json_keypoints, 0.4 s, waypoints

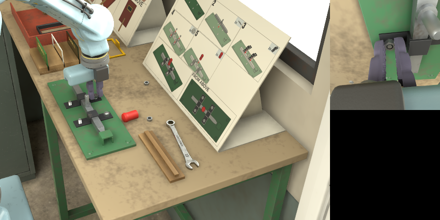R 418 259 947, 1 0 -100, -100 -10 -1, 12. Camera 111 -741 1667, 36 72 -60, 90 -43 2
{"arm": {"points": [417.2, 259.1, 1067.4, 434.1, 260.6, 947.5, 402.3, 257.5, 947.3]}}

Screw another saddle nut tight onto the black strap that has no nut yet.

{"arm": {"points": [414.7, 254.7, 1067.3, 423.2, 248.2, 947.4, 408.2, 261.6, 947.2]}}
